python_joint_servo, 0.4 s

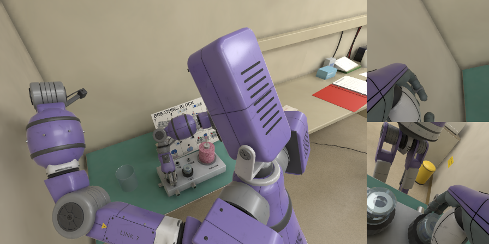R joints 80 33 -89 74 113 -82 -103, 413 -106 79, 1 1 -100, -75 66 0, 65, tips 15 6 124, 24 87 125, 7 87 125, -10 40 66. L joints 105 24 -46 66 51 -101 27, 599 175 484, 0 0 -100, -100 1 0, 12, tips 17 -28 106, 17 -66 108, 6 -43 74, -10 -41 66. Torso joints 529. Base. Camera -41 357 910, 48 -63 -61, -82 -56 -7
right.servo_j([1.398, 0.568, -1.549, 1.298, 1.978, -1.426, -1.801])
right.gripper.move(0.065)
right.move_thumb(0.015, 0.006, 0.124)
right.move_index(0.024, 0.087, 0.125)
right.move_middle(0.007, 0.087, 0.125)
right.move_ring(-0.010, 0.040, 0.066)
left.servo_j([1.830, 0.418, -0.808, 1.156, 0.894, -1.764, 0.464])
left.gripper.move(0.012)
left.move_thumb(0.017, -0.028, 0.106)
left.move_index(0.017, -0.066, 0.108)
left.move_middle(0.006, -0.043, 0.074)
left.move_ring(-0.010, -0.041, 0.066)
torso.move(0.529)
base.move(0.000, 0.000, 0.000)

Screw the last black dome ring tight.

right.servo_j([1.477, 0.347, -1.672, 1.122, 1.877, -1.752, -2.378])
right.gripper.move(0.055)
right.move_thumb(0.015, 0.012, 0.124)
right.move_index(0.024, 0.082, 0.125)
right.move_middle(0.007, 0.082, 0.125)
left.servo_j([1.834, 0.417, -0.807, 1.158, 0.895, -1.767, 0.465])
left.move_thumb(0.017, -0.027, 0.106)
left.move_index(0.018, -0.066, 0.108)
left.move_ring(-0.010, -0.040, 0.065)
